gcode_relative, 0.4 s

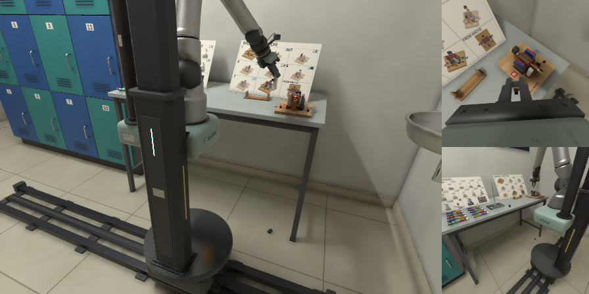R 488 -236 937, 46 -43 -78, -68 -73 0, 15. Base. Camera -733 -447 1141, 83 33 -44, 38 -92 2

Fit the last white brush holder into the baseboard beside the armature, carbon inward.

G91 G1 X4.0 Y-69.3 Z20.3 A0.1 B0.0 C-23.3 S0.0
